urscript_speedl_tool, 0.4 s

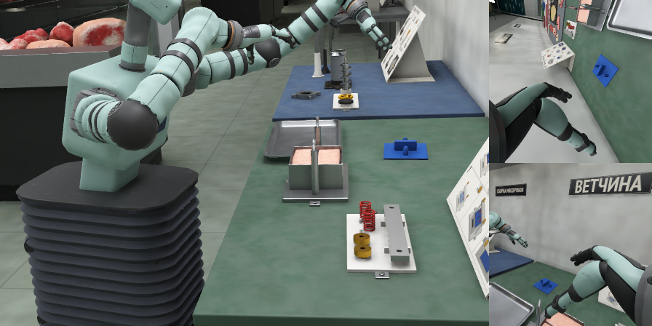R 45 227 1481, 33 67 66, 92 -38 -7, 81, tips 13 -10 103, 18 89 104, 3 90 105. L 389 295 1924, 62 79 2, -4 0 100, 81, tips 13 11 103, 20 -87 105, 5 -88 106. Base. Camera 558, -2 31 95, 100 6 0

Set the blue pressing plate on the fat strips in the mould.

speedl(in_tool([0.000, 0.000, 0.000, 0.00, 0.00, 0.00]), a=5) # right
rq_move(0) # right
set_thumb([0.000, 0.000, 0.000]) # right
set_index([0.000, 0.000, 0.000]) # right
set_middle([0.000, 0.000, 0.000]) # right
speedl(in_tool([0.009, -0.016, 0.012, 0.02, 0.00, 0.02]), a=5) # left
rq_move(2) # left
set_thumb([0.000, -0.014, 0.003]) # left
set_index([-0.001, 0.008, 0.003]) # left
set_middle([0.000, 0.006, 0.000]) # left
set_base([0.000, 0.000, 0.000])
